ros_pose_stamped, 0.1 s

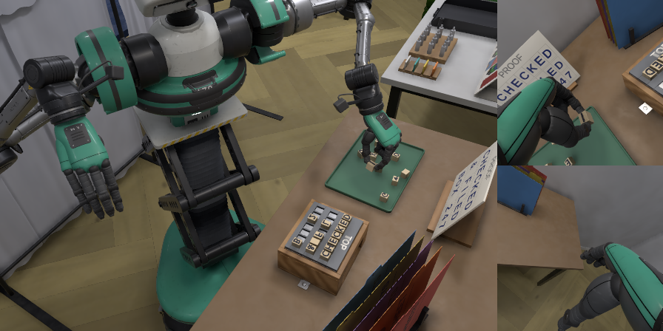R 352 -301 366, 0 0 -100, 100 0 0, 96, tips 15 -12 123, 21 106 124, 4 106 125, -13 107 122, -28 104 102. L 401 320 153, -5 -12 -99, -96 -28 8, 6, tips 15 -32 124, 15 -61 125, 6 -44 63, -10 -42 57, -22 -42 51. Base. Camera 983 -316 954, -64 31 -70, 48 88 -5
right_pose: {position: {x: 0.3517, y: -0.3012, z: 0.3656}, orientation: {x: 0.708, y: 0.706, z: 0.001, w: 0.002}}
right_gripper: {position: 0.0960}
right_thumb: {thumb_x: 0.0150, thumb_y: -0.0121, thumb_z: 0.1231}
right_index: {index_x: 0.0211, index_y: 0.1057, index_z: 0.1242}
right_middle: {middle_x: 0.0040, middle_y: 0.1063, middle_z: 0.1253}
right_ring: {ring_x: -0.0125, ring_y: 0.1067, ring_z: 0.1216}
right_little: {little_x: -0.0281, little_y: 0.1044, little_z: 0.1022}
left_pose: {position: {x: 0.4013, y: 0.3196, z: 0.1532}, orientation: {x: 0.800, y: -0.597, z: 0.018, w: 0.063}}
left_gripper: {position: 0.0060}
left_thumb: {thumb_x: 0.0152, thumb_y: -0.0319, thumb_z: 0.1237}
left_index: {index_x: 0.0155, index_y: -0.0614, index_z: 0.1247}
left_middle: {middle_x: 0.0064, middle_y: -0.0444, middle_z: 0.0628}
left_ring: {ring_x: -0.0097, ring_y: -0.0418, ring_z: 0.0565}
left_little: {little_x: -0.0219, little_y: -0.0419, little_z: 0.0511}
base: {forward: 0.0000, left: 0.0000, turn_left: 0.000}

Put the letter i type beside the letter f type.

right_pose: {position: {x: 0.3518, y: -0.3015, z: 0.3657}, orientation: {x: 0.708, y: 0.706, z: 0.001, w: 0.002}}
right_thumb: {thumb_x: 0.0149, thumb_y: -0.0120, thumb_z: 0.1231}
right_index: {index_x: 0.0211, index_y: 0.1056, index_z: 0.1243}
right_middle: {middle_x: 0.0039, middle_y: 0.1063, middle_z: 0.1253}
right_ring: {ring_x: -0.0126, ring_y: 0.1067, ring_z: 0.1216}
left_pose: {position: {x: 0.4247, y: 0.2533, z: 0.1540}, orientation: {x: 0.831, y: -0.550, z: 0.026, w: 0.077}}
left_gripper: {position: 0.0000}
left_thumb: {thumb_x: 0.0163, thumb_y: -0.0444, thumb_z: 0.1199}
left_index: {index_x: 0.0180, index_y: -0.0488, index_z: 0.1209}
left_middle: {middle_x: 0.0063, middle_y: -0.0446, middle_z: 0.0626}
left_ring: {ring_x: -0.0107, ring_y: -0.0428, ring_z: 0.0555}
left_little: {little_x: -0.0214, little_y: -0.0414, little_z: 0.0512}
base: {forward: -0.0001, left: 0.0000, turn_left: 0.000}
